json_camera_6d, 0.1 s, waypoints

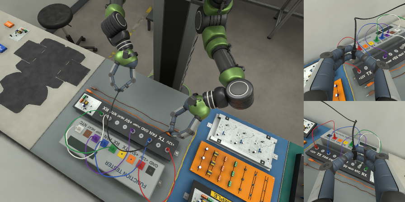R -124 -51 616, -22 98 0, -95 -21 -22, 5, tips 0 -10 143, 12 12 146, -12 12 146. L 76 104 546, -67 73 10, -54 -58 61, 5, tips 0 10 143, 12 -12 147, -12 -12 146. Base. Camera 796, -1 -42 -91
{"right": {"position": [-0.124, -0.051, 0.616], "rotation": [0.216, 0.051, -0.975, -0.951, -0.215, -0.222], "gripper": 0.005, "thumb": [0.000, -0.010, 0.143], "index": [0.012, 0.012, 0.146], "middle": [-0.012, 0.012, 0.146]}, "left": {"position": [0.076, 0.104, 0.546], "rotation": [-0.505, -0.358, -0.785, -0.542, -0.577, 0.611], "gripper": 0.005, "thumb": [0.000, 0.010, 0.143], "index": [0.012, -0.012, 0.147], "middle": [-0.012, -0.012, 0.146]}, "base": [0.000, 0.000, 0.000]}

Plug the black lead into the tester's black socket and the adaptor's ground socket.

{"right": {"position": [-0.081, 0.003, 0.603], "rotation": [0.069, -0.164, -0.984, -0.961, -0.277, -0.022], "gripper": 0.000, "thumb": [0.000, 0.020, 0.124], "index": [0.012, -0.016, 0.132], "middle": [-0.012, -0.016, 0.132]}, "left": {"position": [0.047, 0.144, 0.529], "rotation": [-0.287, -0.385, -0.877, -0.661, -0.584, 0.472], "gripper": 0.000, "thumb": [0.000, -0.012, 0.131], "index": [0.012, 0.008, 0.136], "middle": [-0.012, 0.007, 0.137]}, "base": [0.000, 0.000, 0.000]}
